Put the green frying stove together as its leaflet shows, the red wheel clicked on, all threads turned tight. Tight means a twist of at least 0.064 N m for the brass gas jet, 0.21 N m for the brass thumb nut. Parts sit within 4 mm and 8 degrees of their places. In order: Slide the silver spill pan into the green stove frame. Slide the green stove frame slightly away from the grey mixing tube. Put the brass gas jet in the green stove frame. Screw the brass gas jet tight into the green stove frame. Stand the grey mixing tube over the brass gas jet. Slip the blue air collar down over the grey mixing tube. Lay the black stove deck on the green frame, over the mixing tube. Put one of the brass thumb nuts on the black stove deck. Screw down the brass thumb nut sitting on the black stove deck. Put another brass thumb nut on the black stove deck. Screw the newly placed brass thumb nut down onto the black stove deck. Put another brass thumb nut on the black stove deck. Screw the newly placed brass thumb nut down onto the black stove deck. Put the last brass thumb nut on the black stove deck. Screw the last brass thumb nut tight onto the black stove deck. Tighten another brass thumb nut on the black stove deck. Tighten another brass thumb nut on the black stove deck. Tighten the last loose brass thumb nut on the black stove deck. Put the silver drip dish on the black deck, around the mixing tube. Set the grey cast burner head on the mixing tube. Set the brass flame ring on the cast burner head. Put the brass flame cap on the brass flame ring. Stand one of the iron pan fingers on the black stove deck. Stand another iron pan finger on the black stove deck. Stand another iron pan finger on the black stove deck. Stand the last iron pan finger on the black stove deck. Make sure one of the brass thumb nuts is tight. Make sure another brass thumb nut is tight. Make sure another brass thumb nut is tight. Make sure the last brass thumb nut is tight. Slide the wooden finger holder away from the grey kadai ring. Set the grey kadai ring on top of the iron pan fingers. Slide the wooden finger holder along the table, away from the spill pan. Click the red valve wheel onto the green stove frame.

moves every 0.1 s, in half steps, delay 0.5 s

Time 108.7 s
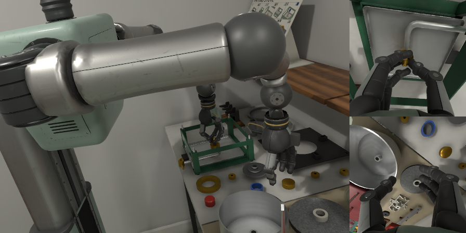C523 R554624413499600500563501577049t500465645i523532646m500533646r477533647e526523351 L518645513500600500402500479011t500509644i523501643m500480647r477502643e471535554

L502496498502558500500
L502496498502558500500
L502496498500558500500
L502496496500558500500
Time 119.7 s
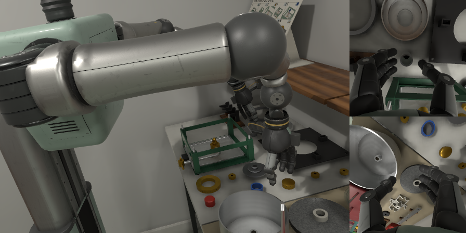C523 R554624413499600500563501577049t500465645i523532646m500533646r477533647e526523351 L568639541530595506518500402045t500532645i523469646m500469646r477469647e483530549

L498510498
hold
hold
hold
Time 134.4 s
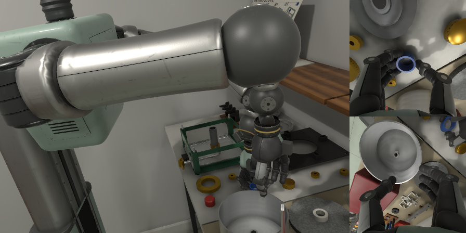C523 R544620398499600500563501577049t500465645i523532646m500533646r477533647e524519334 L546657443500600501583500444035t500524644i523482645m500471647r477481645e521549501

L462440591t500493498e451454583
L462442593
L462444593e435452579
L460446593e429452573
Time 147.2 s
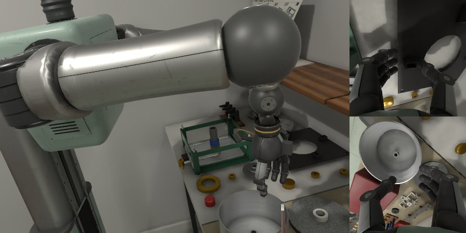C523 R544620398499600500563501577049t500465645i523532646m500533646r477533647e524520334 L578656492525597505595475518040t500530645i523472647m500472646r477472647e510543524

Lt500475491i500515496m500514496r500515496
L498494498t500476491
L498480498502500496500
L498464498502500494500
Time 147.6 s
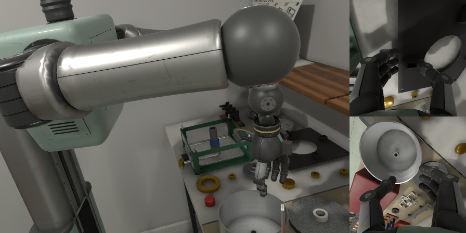C523 R544620398499600500563501577049t500465645i523532646m500533646r477533647e524520334 L578656492525597505595475518038t500528645i523472647m500472646r477472647e510543524

L498454496501500492500
L498454496501500490500
L498466496
L498476496t500473489i500513497m500512498r500513497
L498488498
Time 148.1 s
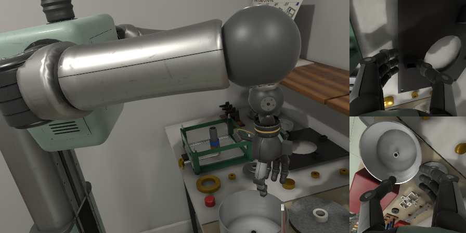C523 R544620398499600499563501577049t500465645i523532646m500533646r477533647e524520334 L578654492525597505595474518038t500528645i523473646m500473646r477473646e509542525

hold
hold
L496492498501500492500
R493496515504488500500t500497500i500504500m500504500r500503500 L494480500
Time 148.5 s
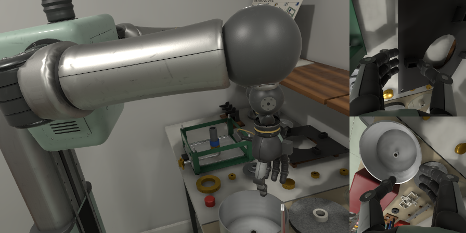C523 R544620398499600499563501577049t500465645i523532646m500533646r477533647e524520334 L578648492527596505594472518038t500530646i523474646m500474646r477474646e508539528

R487492541508470499500t500493500i500507500m500507500r500507500 L488462505499500492500
R478486568512452497500t500490500i500510500m500510500r500510500 L481444515496502494500
R472482590518440495500t500488500i500512500m500511500r500512500e507490542 L470436530494506496500
R471480598519434491500t500487500i500512500m500512500r500512500 L457436543494514498500
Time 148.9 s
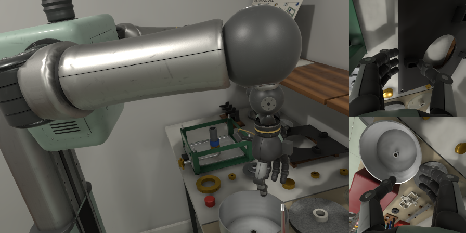C523 R544620398499600499563501577049t500465645i523532646m500533646r477533647e524520334 L578647492527596505595473518039t500530646i523473646m500473646r477474646e508539528

R471480598519432489500t500487500i500512500m500512500r500512500 L445438550496524500500
R471480598519432487500t500487500i500512500m500512500r500512500 L439444552500534498500
R471482598519432485500t500490500i500510500m500510500r500510500 L431454553500544498500e427476549
R471480598519432483500 L425462551500548498500e425478545
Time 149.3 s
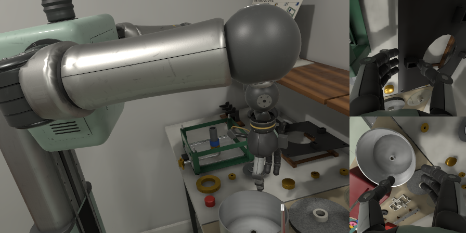C523 R542619407499600505546496589059t500461645i523538646m500538647r477538647e524519337 L576641493527596503594472518039t500530646i523473646m500473646r477473646e504536532

R471480598519434481500 L423468551500550494500
R471482598518436477500e498490556 L423472551499552492500
R471480600520434475500 L421472551502552494500
R471480598518434473500 L421474549499554492500
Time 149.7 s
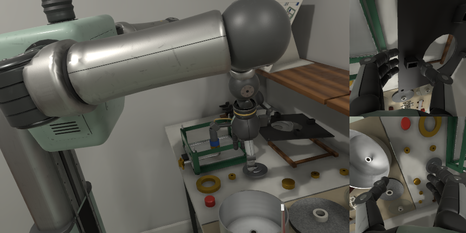C523 R535615432501598520488480597090t500446645i523554647m500553647r477554647e526517350 L563629506523597494597476498039t500530646i523473646m500473646r477474646e486528547

R471480598518436471500 L421476549497554490500
R471482598518438467500 L421480549497556490500
R471482598518440465500e486492563 L421484551495558488500
R474482586516448469500e484488559 L423494549493560488500
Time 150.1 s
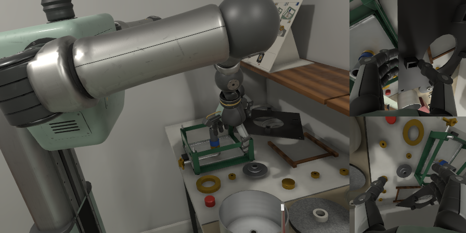C523 R529611455502594534440474575099t500442645i523558647m500558647r477558647e525514362 L547623517519597486589477462039t500530646i523473646m500473646r477474646e467526555

R478484568512458473500 L427504547493564486500
R485490543509472481500 L440516538493560486500
L463530523491548487500
R500498498 L483528509491530491500
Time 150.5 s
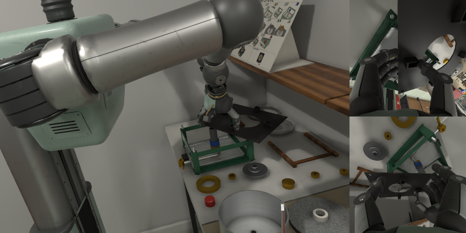C523 R522607478503588547407485534099t500441645i523558647m500558647r477558647e523513376 L529620529515597479565474429039t500530646i523473646m500473646r477474646e447527559

hold
L498494498494502498500
L496492498
hold
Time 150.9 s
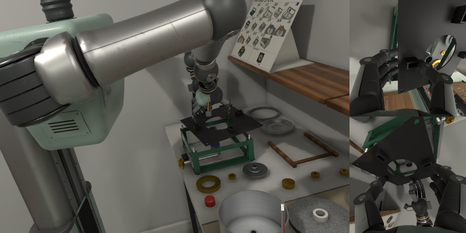C523 R518605492504583555400500507099t500441645i523558647m500558647r477558647e520511382 L515623538511595470526468409039t500530646i523474646m500473646r477473646e438527559

L496494498494500500500
L498494498492500501500
L504498500490500503500
L506502502488500505500
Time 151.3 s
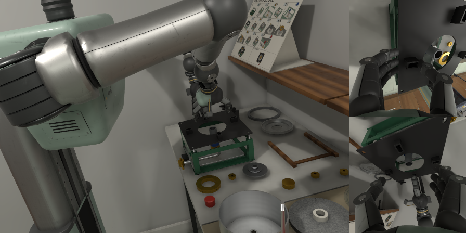C523 R519605491504583555400499507099t500441645i523558647m500558647r477558647e521511382 L514626539510594468516467407039t500530646i523473646m500473646r477473646e439527559

L504500500490500505500
hold
L496492496494500498500t500472489i500512498r500512498
hold
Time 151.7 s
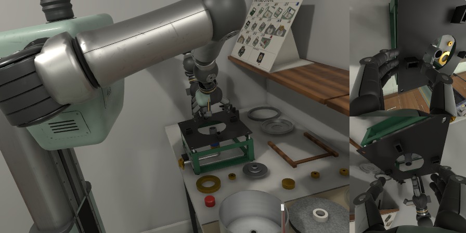C523 R519605491504583555400499507099t500441645i523558647m500558647r477558647e521511382 L514627539509594467517466408039t500530646i523473646m500473646r477473646e441527559

hold
L496494498
L496496498494502500500
L496500498
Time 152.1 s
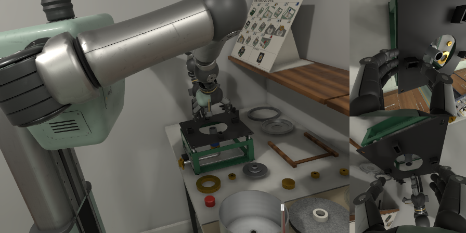C523 R519605491504583555400499507099t500441645i523558647m500558647r477558647e521511382 L516628539506593464518464408039t500530646i523473646m500473646r477473646e443527559

L498502496
L498502498
L496500498494500498500
L496500498
